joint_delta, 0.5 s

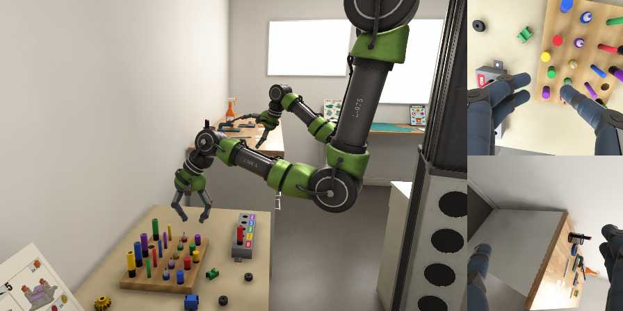R joints 18 3 121 0 -107 0, 569 -374 320, 80 -25 -54, 52 -16 84, 126, tips 0 -75 146, 12 74 147, -12 74 147. L joints -6 1 104 -17 -72 -151, 523 202 170, -4 -3 -100, 92 38 -5, 35, tips 0 27 146, 12 -25 147, -12 -25 147. Torso joints 755. Base. Camera 73 889 594, 40 -87 -28, -91 -42 0

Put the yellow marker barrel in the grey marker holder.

R500499501500500500500i500500500m500500500 L638652285542576429499t500500500i500500500m500499500 B500500500
